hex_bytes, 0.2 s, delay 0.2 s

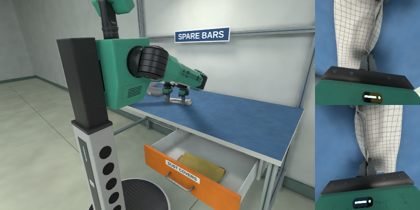R 193 518 1366, 1 100 4, 45 -4 89, 6. L 69 518 1431, 1 100 3, -44 3 -90, 4. Base. Camera 1332, -2 36 93, 100 5 0

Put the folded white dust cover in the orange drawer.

8027FB7FE7FF7F2800FFF8017FF7F47E8810808FFF800800800
